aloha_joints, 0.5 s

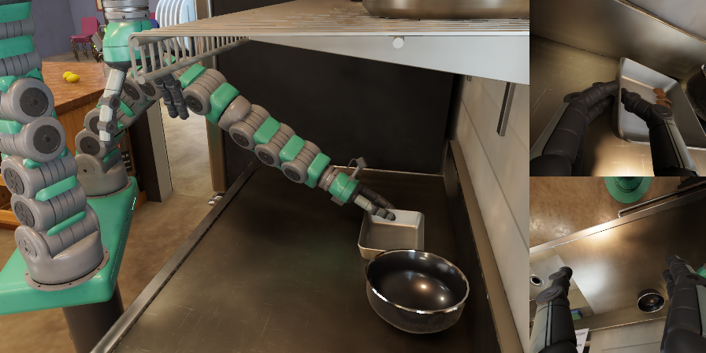R joints 38 -1 2 17 -4 38 -89, 314 -450 1262, 0 0 -100, 64 76 0, 126, tips 0 -75 146, 12 74 147, -12 74 147. L joints -15 17 -18 18 -8 -4 138, 804 -307 953, 74 -53 -42, -45 -85 28, 0, tips 0 7 145, 12 -6 146, -12 -10 146. Camera 404 -1084 1448, 13 90 -42, 99 -16 -4
[-0.259, 0.297, -0.310, 0.314, -0.134, -0.075, 2.416, 0.00, 0.000, 0.007, 0.145, 0.012, -0.006, 0.146, -0.012, -0.010, 0.146, 0.666, -0.013, 0.027, 0.295, -0.062, 0.665, -1.559, 1.00, 0.000, -0.075, 0.146, 0.012, 0.074, 0.147, -0.012, 0.074, 0.147]

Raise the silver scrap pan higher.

[-0.538, 0.278, -0.084, 0.301, -0.419, -0.019, 2.506, 0.00, 0.000, -0.015, 0.132, 0.012, 0.010, 0.138, -0.012, 0.009, 0.137, 0.666, -0.013, 0.027, 0.295, -0.062, 0.665, -1.559, 1.00, 0.000, -0.075, 0.146, 0.012, 0.074, 0.147, -0.012, 0.074, 0.147]
